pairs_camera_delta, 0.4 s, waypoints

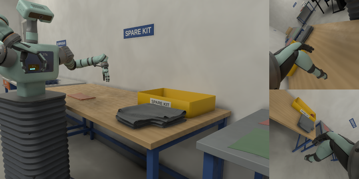R -406 -79 792, 9 98 18, 95 -14 28, 47, tips 13 10 105, 18 69 105, 4 69 105. L -238 -78 1617, 2 99 15, -42 -12 90, 81, tips 12 10 103, 18 -89 104, 3 -90 105. Base. Camera 349, 0 -99 -16

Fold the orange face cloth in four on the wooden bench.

R: position x=+0 y=+0 z=+0 grip=-1 thumb thumb_x=+0 thumb_y=+0 thumb_z=+0 index index_x=+0 index_y=+0 index_z=+0 middle middle_x=+0 middle_y=+0 middle_z=+0 | L: position x=-143 y=+4 z=+72 rotation rx=-0.5 ry=-8.4 rz=-0.7 middle middle_x=+0 middle_y=+0 middle_z=+0
